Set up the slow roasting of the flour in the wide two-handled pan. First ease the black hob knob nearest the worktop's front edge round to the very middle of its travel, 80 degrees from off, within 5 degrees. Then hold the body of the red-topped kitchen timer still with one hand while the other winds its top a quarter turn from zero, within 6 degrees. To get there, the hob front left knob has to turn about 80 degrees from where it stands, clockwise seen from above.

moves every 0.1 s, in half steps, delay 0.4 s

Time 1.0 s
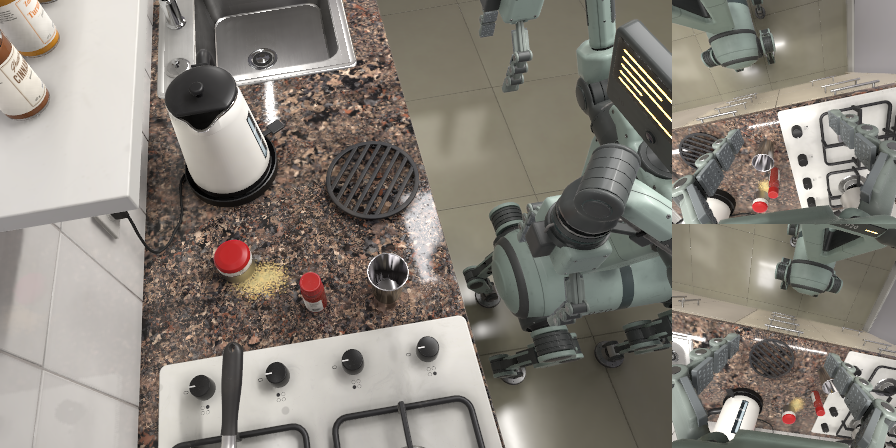C561 R557658413500600500515500401116e602637473 L563674323500600500515500401116e632647288

hold
R496502499499504502500 L498502499500498500500
R489506496499508504500e493504502 L496504499500492500500e493504495
R476512490498518506500e483508505 L491506497500482500500e486510493
R464522483494530511500e482508504 L483510494500474500496e480512491
R447530475488542515500e481510506 L475516493500462500500e472516488
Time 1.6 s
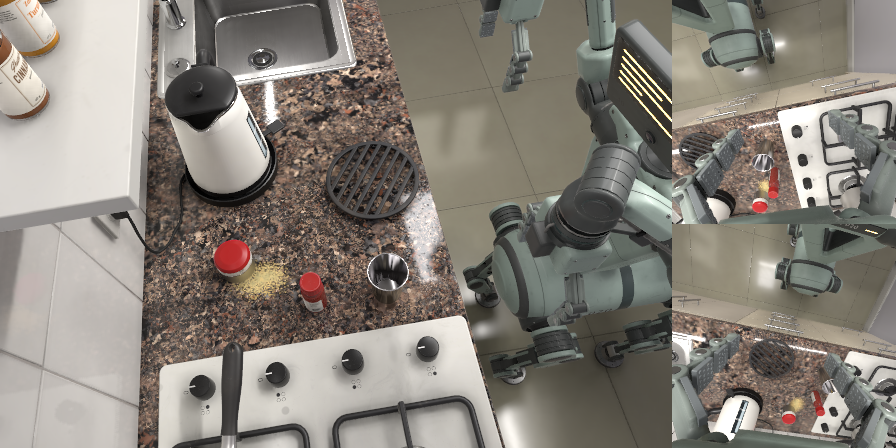C561 R557658412500600500515500401116e602637473 L563674323500600500516500401116e632647288

R435536469485552518500e475512506 L470520494500452500489e473514493
R420544463481562519500e465518509 L463526489500442500500e479508499
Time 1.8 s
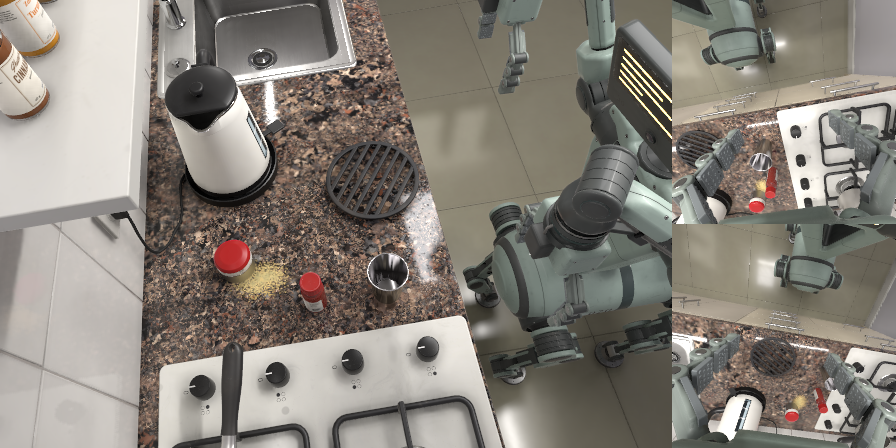C561 R555660411497600499508499400116e601638473 L562675323500600500522500403116e631648287

R409550458474572520500e461524510 L460530488500434500484e475510498
R403554456469576523500e451532513 L457530489500430500500
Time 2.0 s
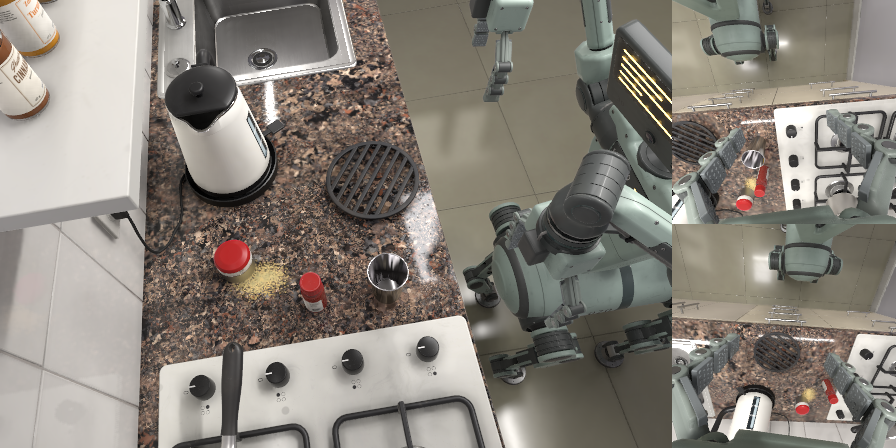C561 R551662410493600497497497400116e600639474 L560676322500600500531500405112e629649286

R403554456465574522493e459526509 L457532489500430500486
R403554456457572519500e477514500 L459532490499430502500e482504504
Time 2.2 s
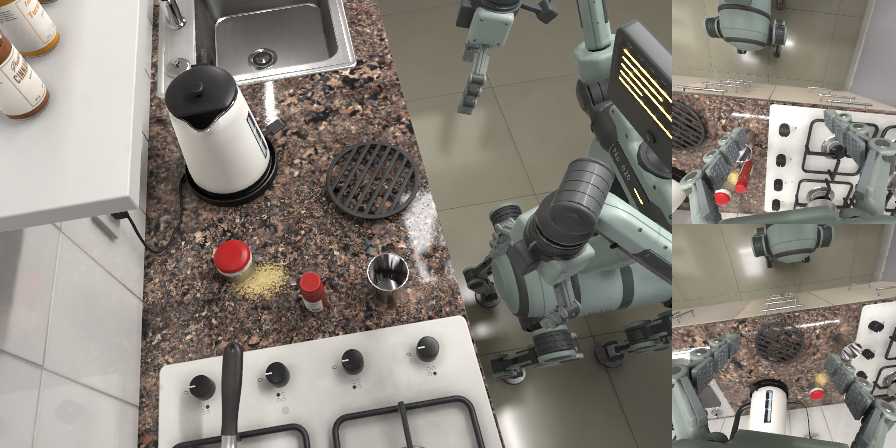C561 R541668405483598493470488405116e595641474 L555680321500600500555500417101e625651286

R403554456454572518488e476514496 L462534489499430502486e474516495
R401556455450570516500e468520495 L462536487502428501500e474516495
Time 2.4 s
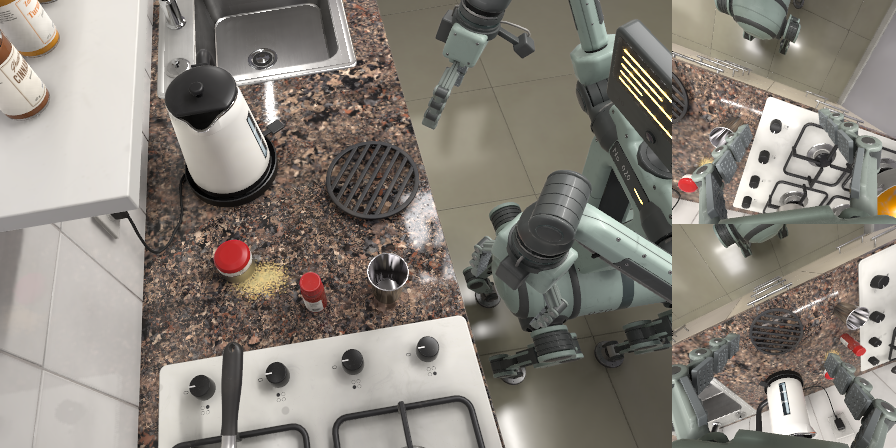C561 R530674400472595489445474420116e589644475 L550683320501600500576499435092e622652286

R401556455446566515485 L462538489502428501485e477510500
R403554456443564512500 L463538491499428502500e478508503
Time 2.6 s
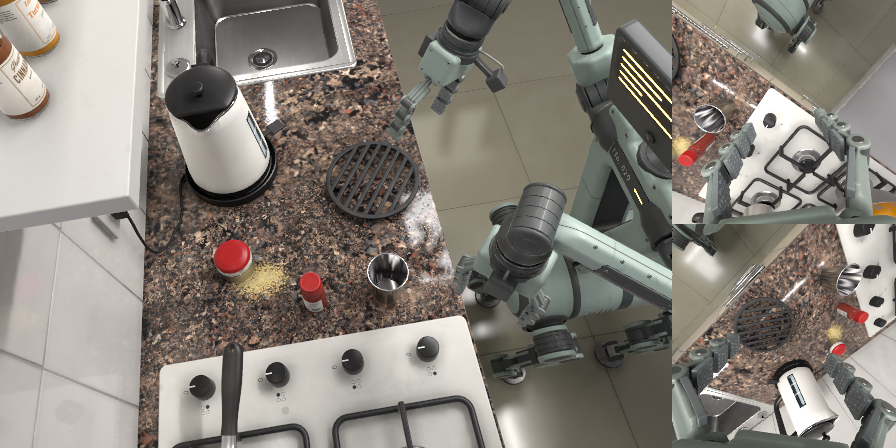C561 R519680395461591483428459443116e586646475 L546687319500600500590499457083e620652287

R405554456441560511500e464520477 L465538490499428502493e475514498
R403556456437556510500e455528476 L467542491500428500500e476518496
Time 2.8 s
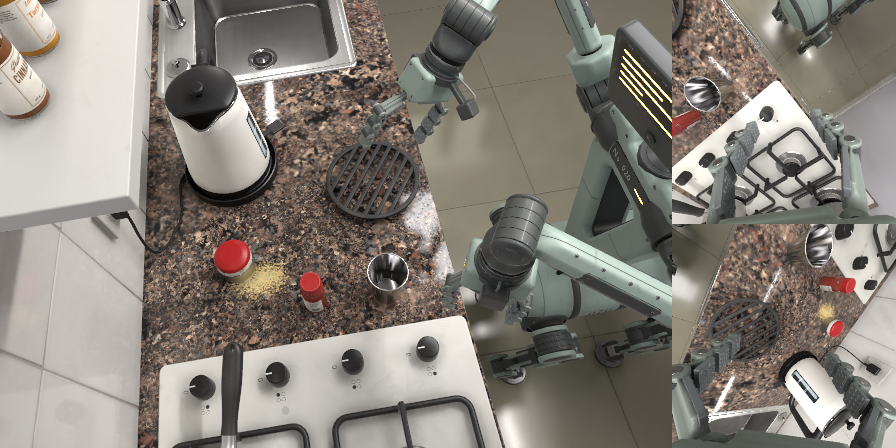C561 R511684391453586481421450465111e585647474 L543689318500600500597500477073e618653287

R403558456432554508500e450536472 L467544491500428500500e480514497
R407556457432550508500e438552476 L473544493500430500500e481518493
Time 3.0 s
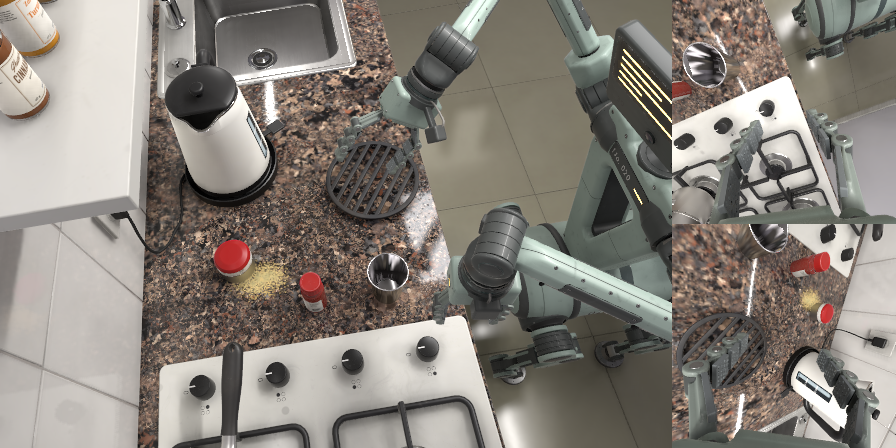C561 R497692385442577475419441505099e580649471 L537695316500600500599500512063e614655287

R412554461432542508500e438558476 L479544495500434500500e486516493
R419550465437536505500e448554473 L483542494500442500500e488516492
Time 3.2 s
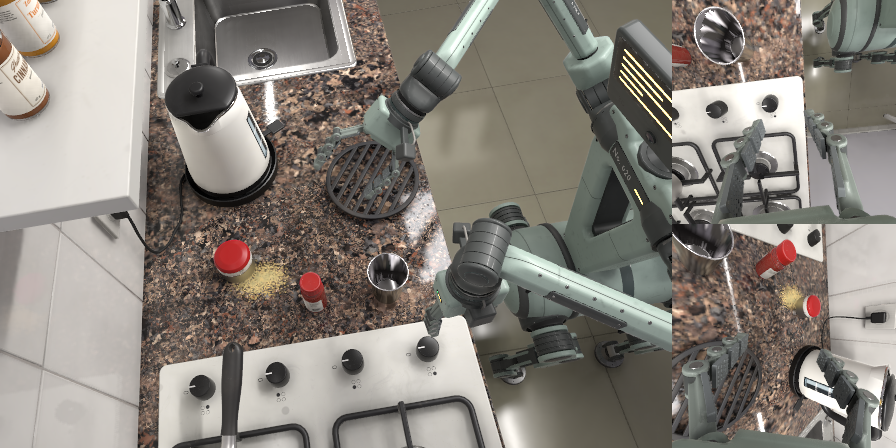C561 R487698380433569472426443536099e575652468 L533700315500600500592500538061e612657286

R432542470444528504500 L491536497499448502500e490520486
R445534475453522502500 L494530498499458502500
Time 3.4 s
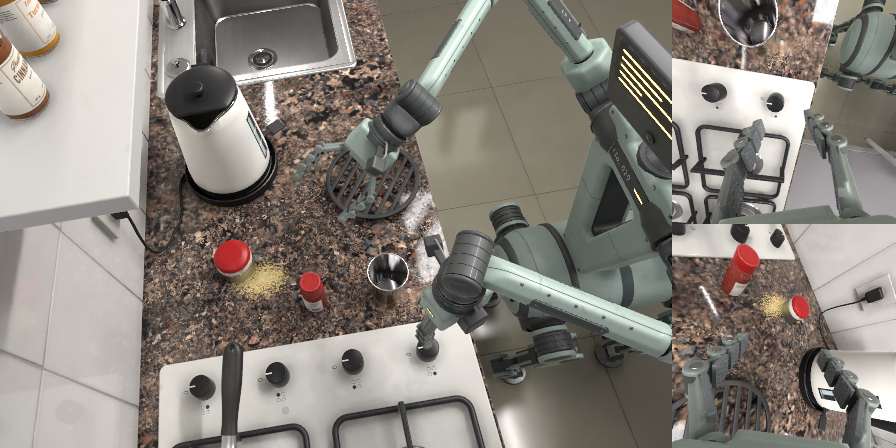C561 R477704375426560469437455563099e568657465 L530704314500600500579500562061e609658286

R457530483463516504500 L496524499500466500500
R470522489473512503500 L497516501500476500500
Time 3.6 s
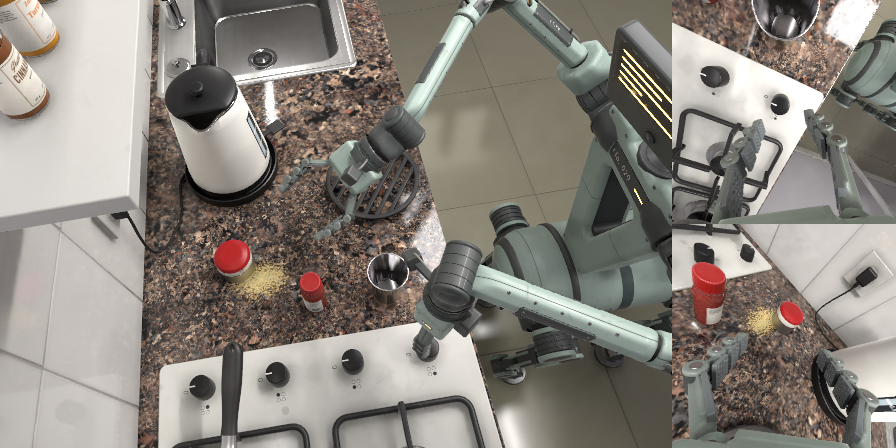C561 R469709372422553467445467577099e565660463 L529708314501600500566500575061e608659286

R479512493482508502500 L499510502500486500500
R491504497491504501500 L502504501500492500500e498508493
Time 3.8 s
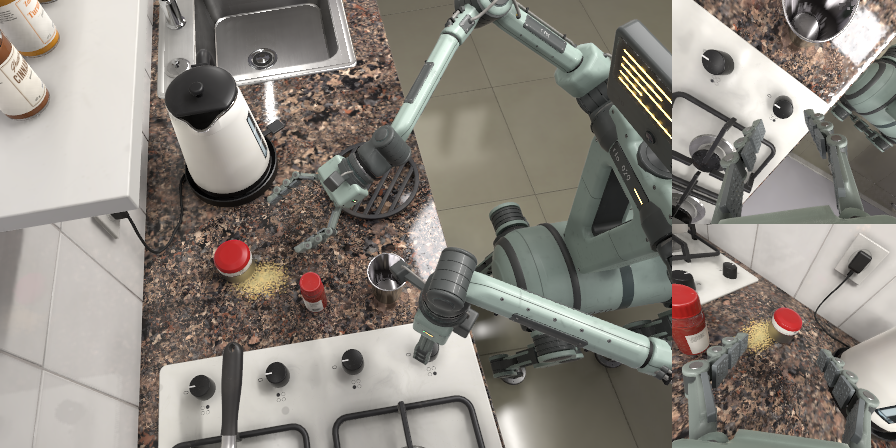C561 R463713369418545465454484587099e560666460 L528712313500600500551500586061e607661284

R496502501 Le498508493
L501502498
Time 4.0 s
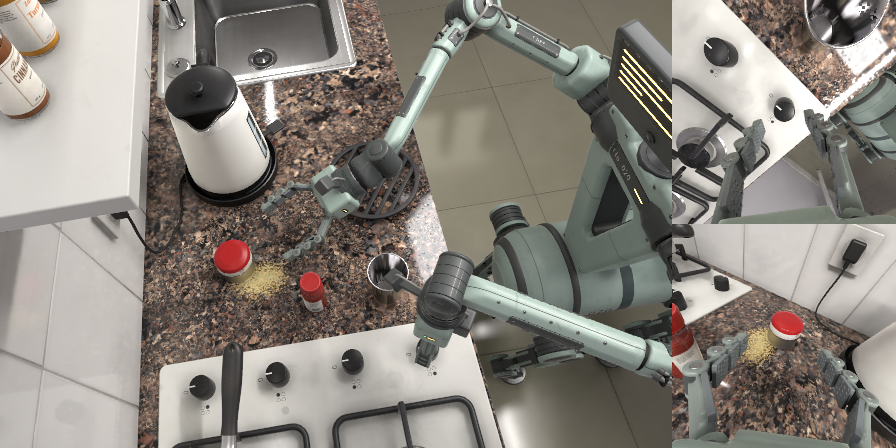C561 R458717367416540464459495591099e556672459 L527714313500600500541500591061e607662284

R500500500 L500500500
L500500500500500500497
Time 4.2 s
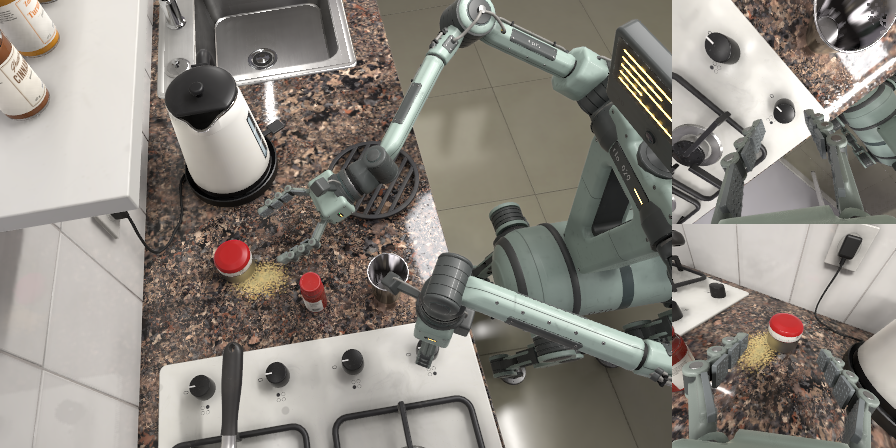C561 R457718366415538464461500592099e553676459 L527715314500600500536500593061e607663283

L500508500
L500522500
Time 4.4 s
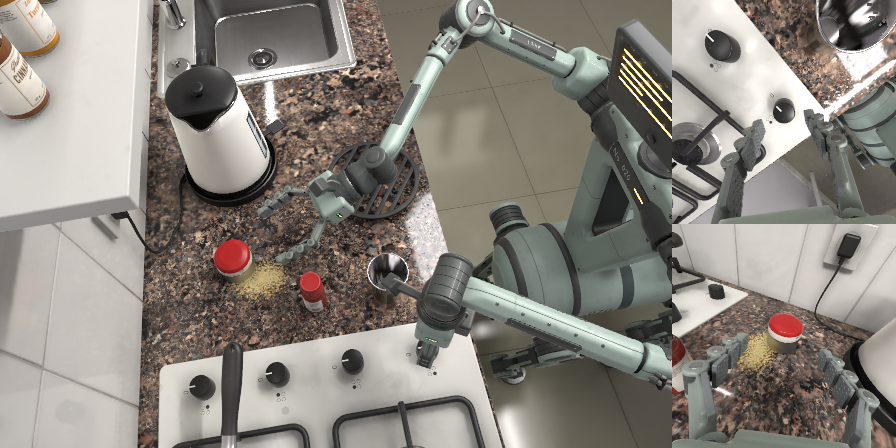C561 R456718366414538464461500592099e553676459 L527715313500600500536500593061e606663283

L500536500
L498544499500500500493e494528481
L500540500e492530480
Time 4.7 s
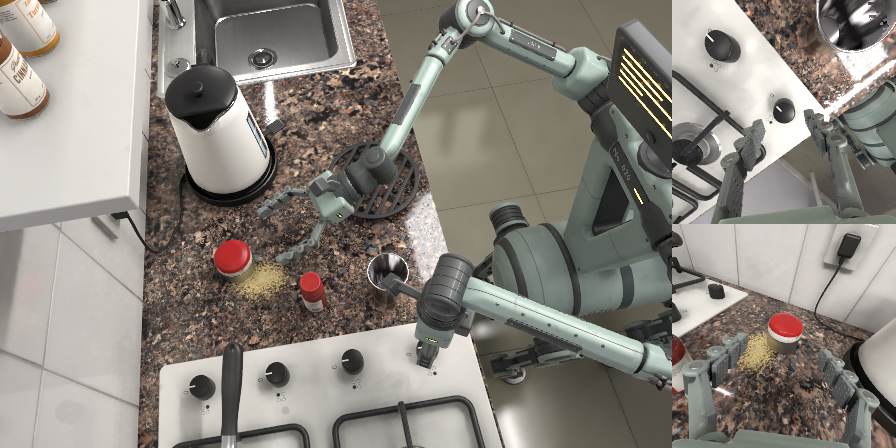C561 R456718366414538464461500592099e553677459 L527716313500600500536500593061e607663283

L500526500
L500512500
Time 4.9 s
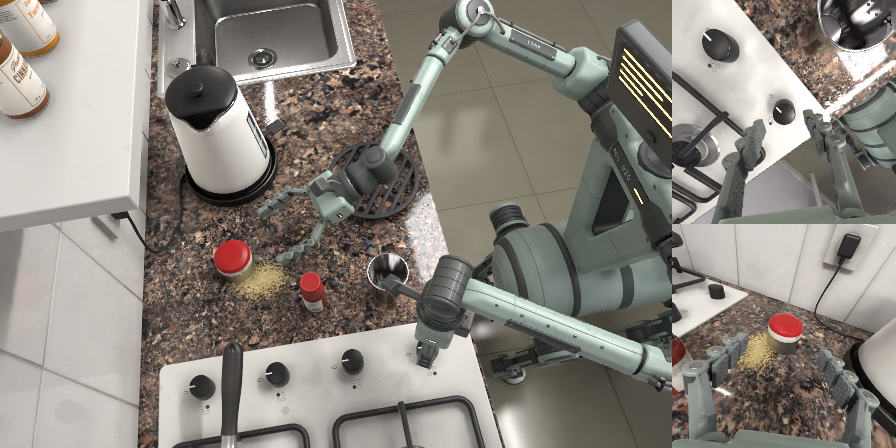C561 R456718366414538464461500592099e553677459 L527718313500600500536500593057e606664282

hold
hold
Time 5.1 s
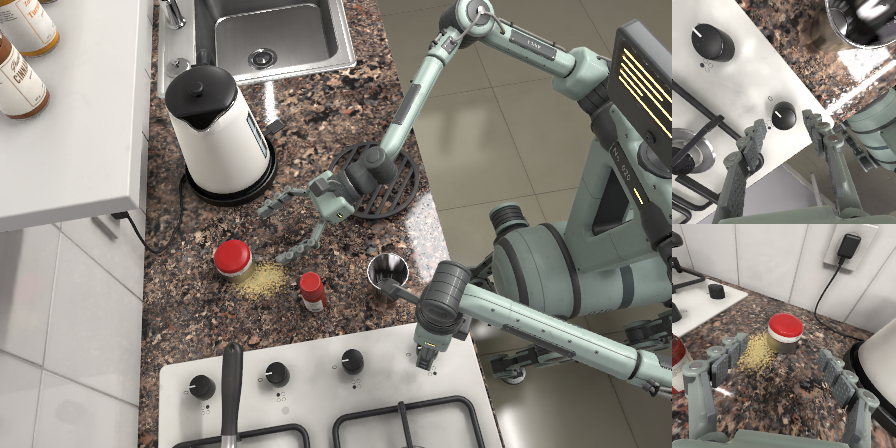C561 R456718366414538464461500592099e553676459 L527724313500600500536500593050e605668280

L500500500500500500460
L500500500500500500460
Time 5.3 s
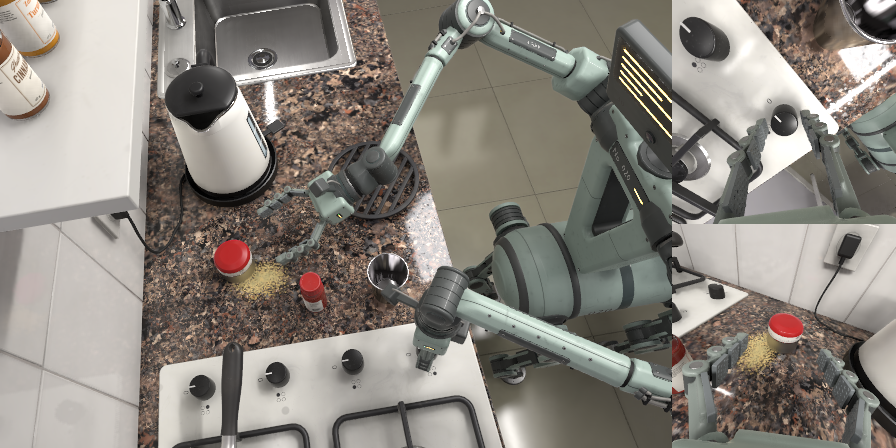C561 R456718366414538464461500592099e553676459 L527726313500600500536500593050e605669279

L500500500500500500460
hold
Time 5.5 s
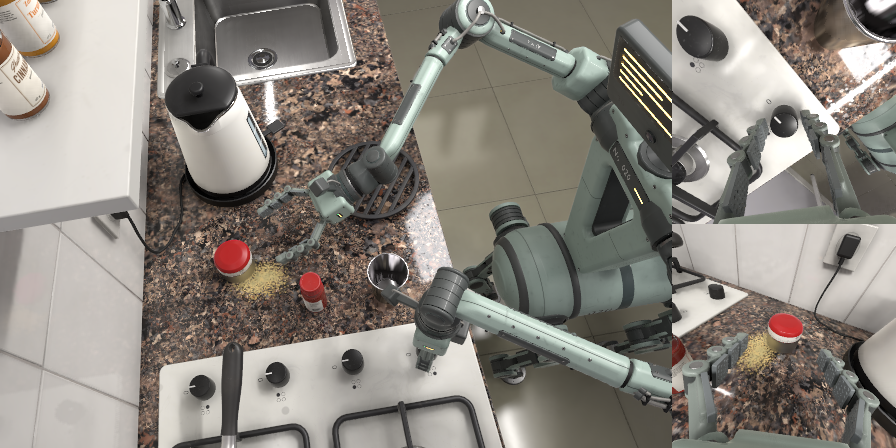C561 R456718366414538464461500592099e553676459 L527726313500600500536500593050e605669279

L500500500500500500460
L500500500500500500460
hold
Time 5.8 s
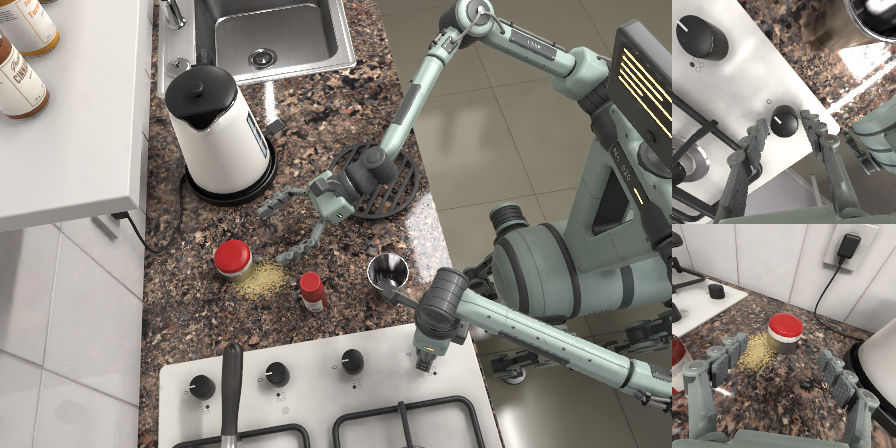C561 R456718366414538464461500592099e553676459 L527726313500600500536500593050e605669279

hold
L498500499500502500500
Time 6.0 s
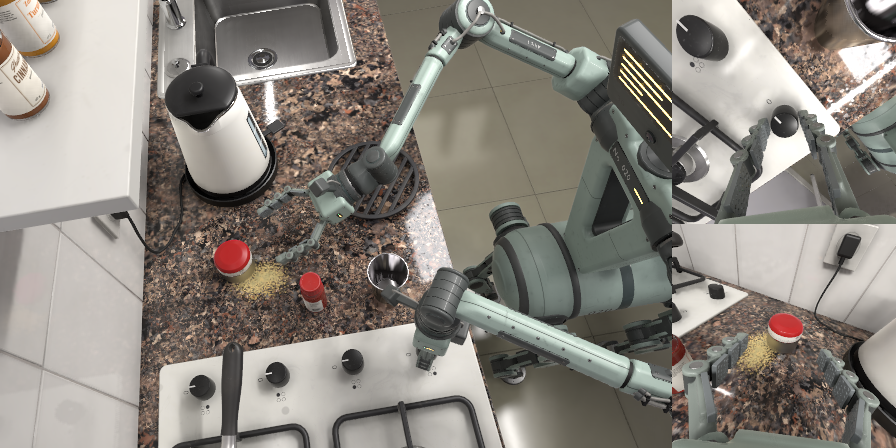C561 R456718366414538464461500592099e553676459 L527726314500600500536500593039e605669279

L498500499500510500500
L498500499500520500500
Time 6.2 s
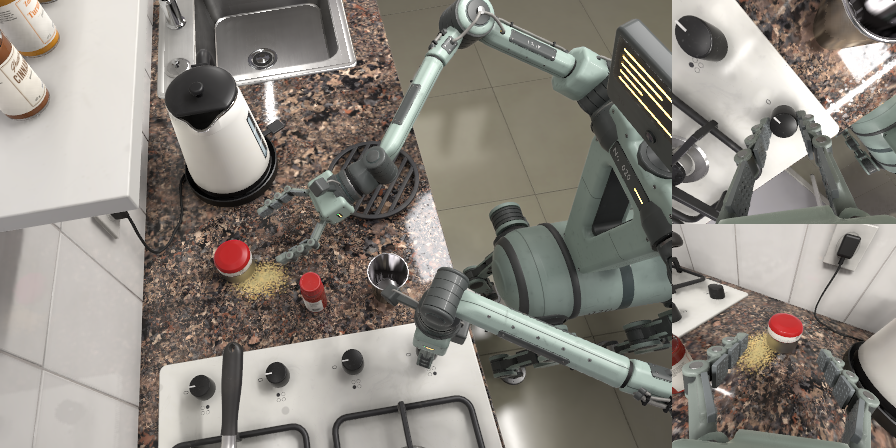C561 R456718366414538464461500592099e553676459 L527726314500600500536500593039e605669279

L498500499500536500500
L498500499500552500500
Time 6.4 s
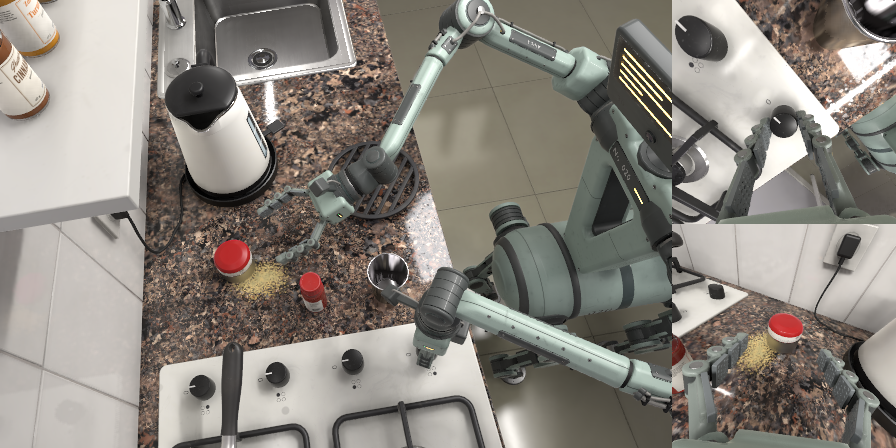C561 R456718366414538464461500592099e553676459 L527726314500600500536500593039e605669279

L500500500500566500500
L500500500500574500500e498510495
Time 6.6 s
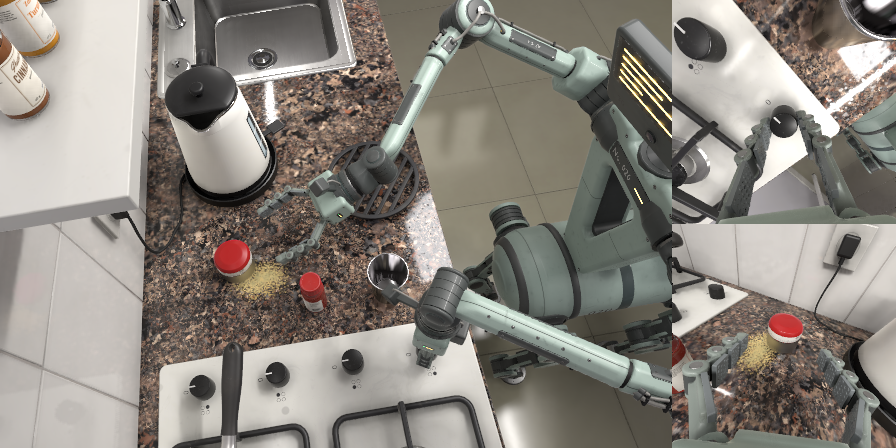C561 R456718366414538464461500592099e553676459 L527726313500600500541500591039e605670279

L500500500500576500500
L500500500500576500500
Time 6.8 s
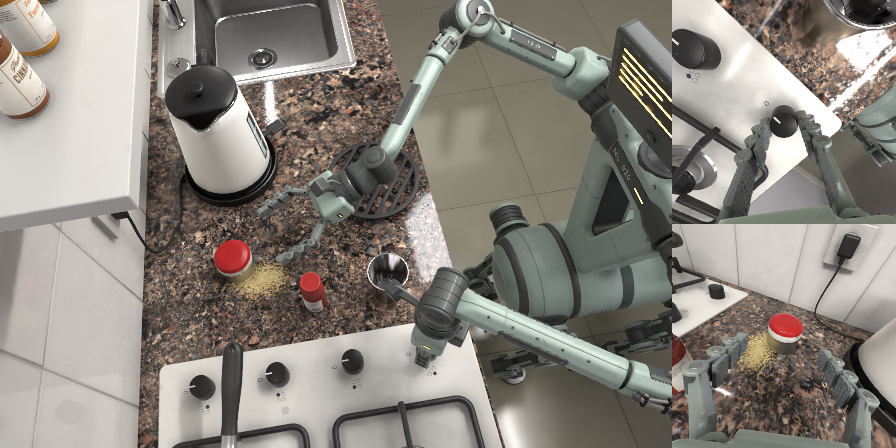C561 R456718366414538464461500592099e553676459 L527726313500600500550500587039e605670279

L500500500500574500500
L500500500500568500500e499508496
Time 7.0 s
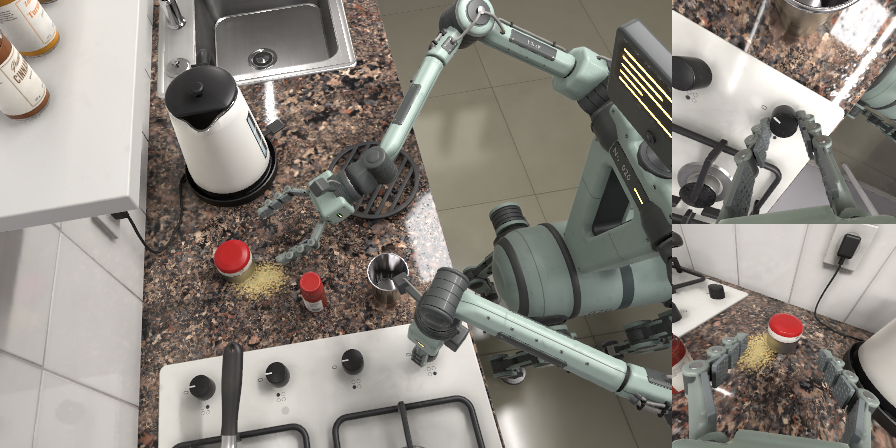C561 R456718366414538464461500592099e553677459 L527726313500600500575500566039e604672278

L500500500500556500500
L502500501500542500500
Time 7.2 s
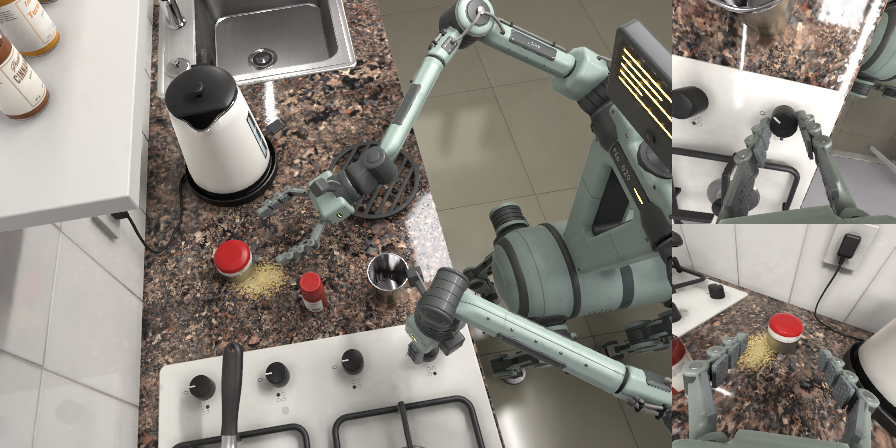C561 R456718366414538464461500592099e553677459 L527726313500600500587500549039e604673277

L502500501500528500500
L502500501500518500500
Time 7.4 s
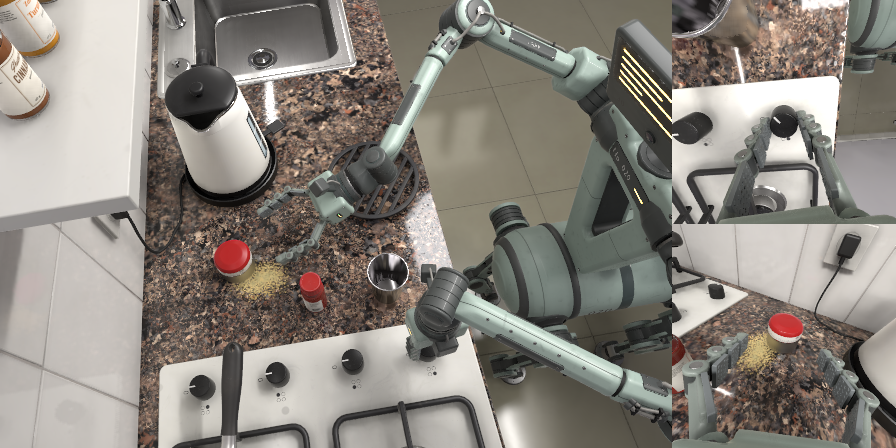C561 R456718366414538464461500592099e553677459 L527726313500600500598500522039e603675276

hold
hold
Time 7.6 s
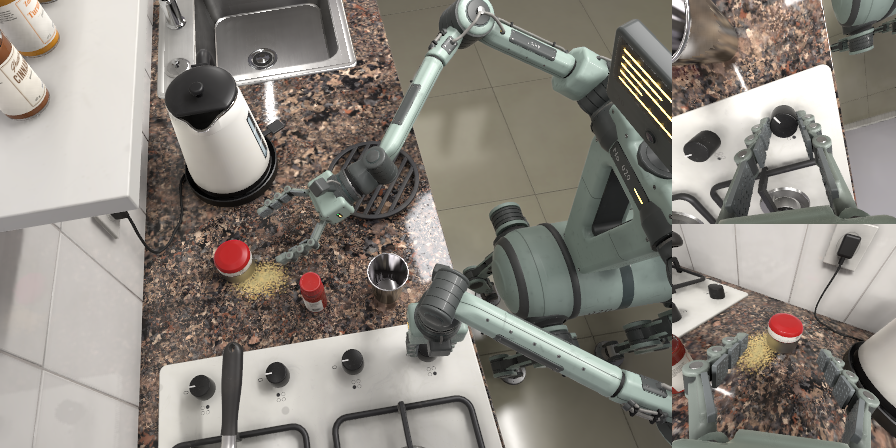C561 R456718366414538464461500592099e553677459 L527726313500600500600500496039e603676276

L500500500500500500500
hold
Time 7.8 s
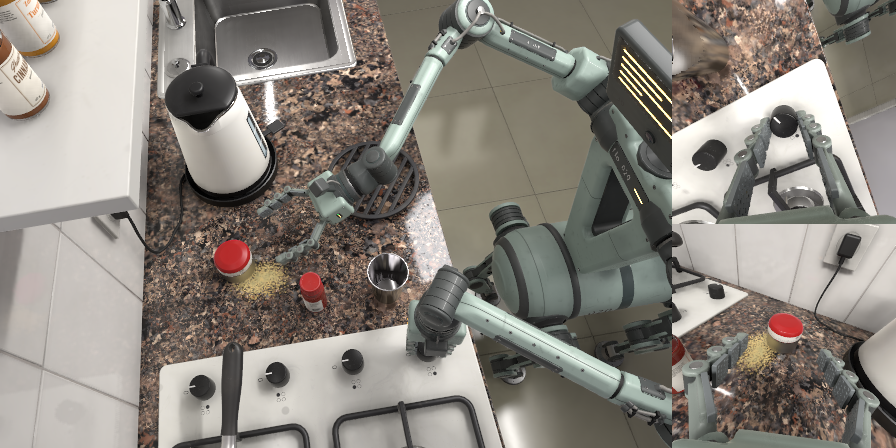C561 R456718366414538464461500592099e553677459 L527726313500600500599500487039e603676276

hold
hold
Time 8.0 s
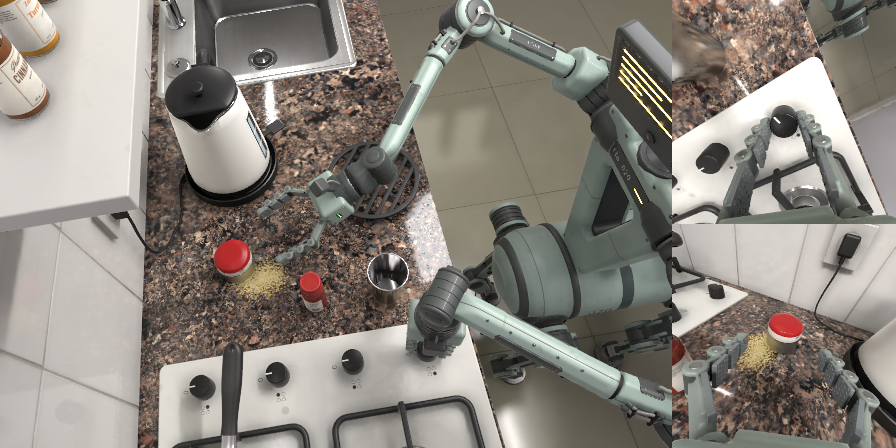C561 R456718366414538464461500592099e553677459 L527726313500600500599500484039e603676276

hold
R492508497 L500500500500500500524
R481516493
R467528486
R456536480
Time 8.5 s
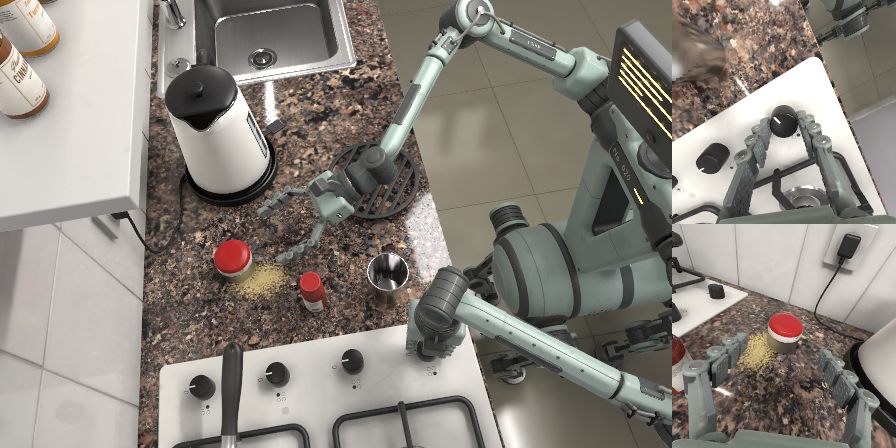C561 R456718366414538464461500592099e553677459 L527726313500600500599500484039e603676276

R450538480e481536457
R450534480500500500487e484534454 L500500500
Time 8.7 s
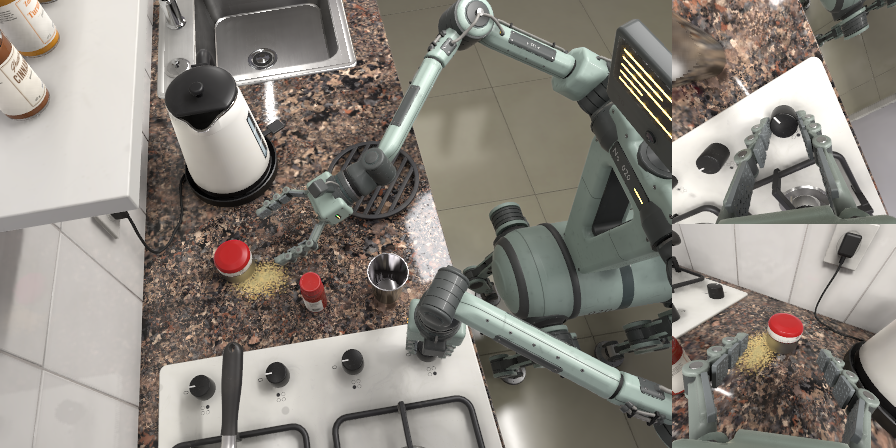C561 R454719366414538464462500592099e552678457 L527726313500600500599500484039e603676276

R459528484e489530460
R469522487e492524468
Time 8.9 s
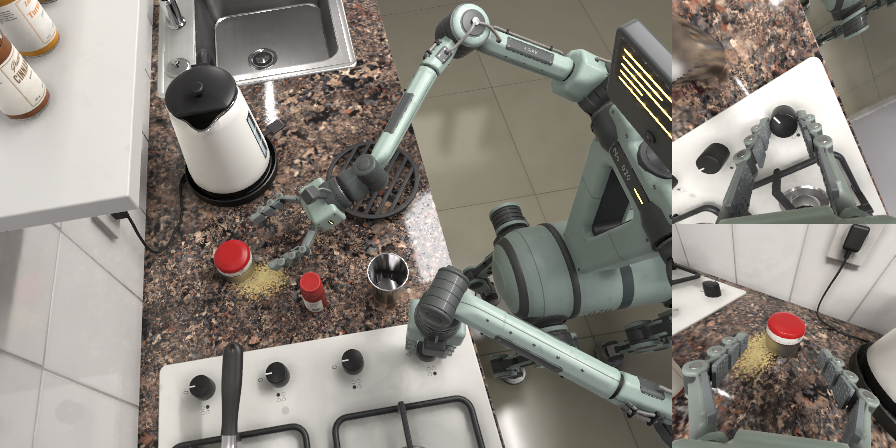C561 R449723364415538464461500592099e550682453 L527726313500600500599500484049e603676276

R478512490e495516477
R487506493e498512489 L500498500
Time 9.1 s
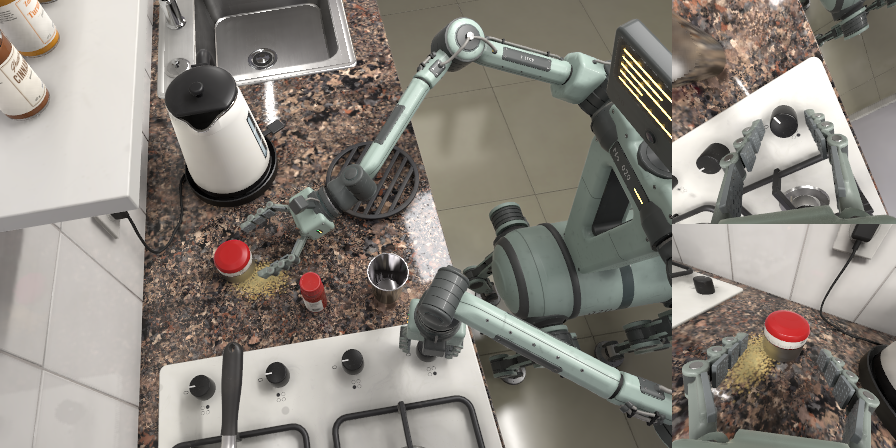C561 R445726362415538464461500592099e549684451 L527726313500600500599500484063e603676276

R494504498499500502460e499506496 L502492501
R498502499499500502460 L502484501
